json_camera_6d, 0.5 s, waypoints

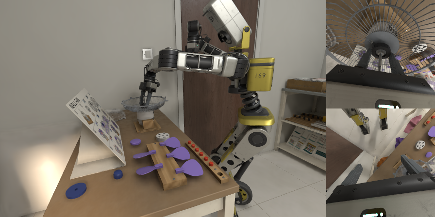R 179 -255 942, 6 96 28, -39 28 -88, 110. L -111 -33 940, -22 97 1, 66 16 -73, 50. Base. Camera 371, -6 -96 -28
{"right": {"position": [0.179, -0.255, 0.942], "rotation": [0.917, 0.055, -0.395, -0.394, 0.279, -0.876], "gripper": 0.110}, "left": {"position": [-0.111, -0.033, 0.940], "rotation": [0.715, 0.154, 0.682, 0.663, 0.162, -0.731], "gripper": 0.050}, "base": [0.000, 0.000, 0.000]}

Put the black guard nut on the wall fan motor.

{"right": {"position": [0.180, -0.255, 0.942], "rotation": [0.917, 0.055, -0.395, -0.394, 0.279, -0.876], "gripper": 0.110}, "left": {"position": [-0.111, -0.032, 0.940], "rotation": [0.713, 0.147, 0.685, 0.666, 0.160, -0.728], "gripper": 0.062}, "base": [0.000, 0.000, 0.000]}
